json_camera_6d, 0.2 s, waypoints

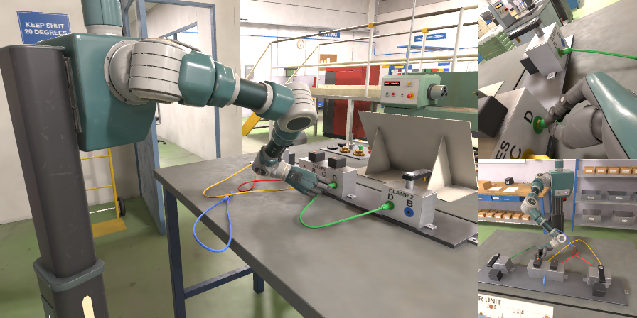R 295 85 1035, 83 31 46, 40 25 -88, 0, tips 12 40 124, 23 45 124, 7 58 127, -10 41 63, -21 40 57. Base. Camera 415, -2 -97 -26
{"arm": {"position": [0.295, 0.085, 1.035], "rotation": [0.386, -0.919, -0.086, 0.395, 0.249, -0.884], "gripper": 0.000, "thumb": [0.012, 0.040, 0.124], "index": [0.023, 0.045, 0.124], "middle": [0.007, 0.058, 0.127], "ring": [-0.010, 0.041, 0.063], "little": [-0.021, 0.040, 0.057]}, "base": [0.000, 0.000, 0.000]}

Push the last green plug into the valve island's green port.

{"arm": {"position": [0.296, 0.086, 1.034], "rotation": [0.377, -0.922, -0.094, 0.395, 0.252, -0.883], "gripper": 0.000, "thumb": [0.016, 0.055, 0.118], "index": [0.021, 0.041, 0.122], "middle": [0.006, 0.046, 0.122], "ring": [-0.010, 0.041, 0.062], "little": [-0.021, 0.040, 0.056]}, "base": [0.000, 0.000, 0.000]}
